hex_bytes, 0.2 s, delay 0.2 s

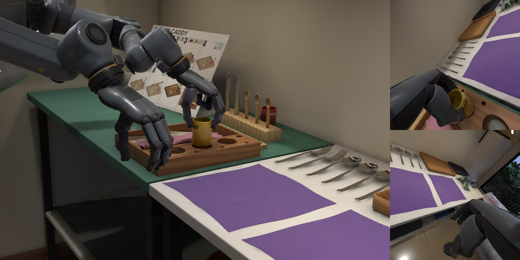R -89 318 890, 0 100 -1, 89 -1 -46, 55, tips 16 11 124, 27 82 125, 6 83 125, -16 83 121. L 24 361 1275, 0 100 -1, -100 0 -5, 41, tips 17 -17 124, 26 -75 125, 6 -74 125, -13 -42 56. Base. Camera 1264, 0 29 96, 100 -2 0

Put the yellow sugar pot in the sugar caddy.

8008008008008008006B38008008008008008008008008008008008007FB802842800800800B8D800800800800800800800800800800800800800800800
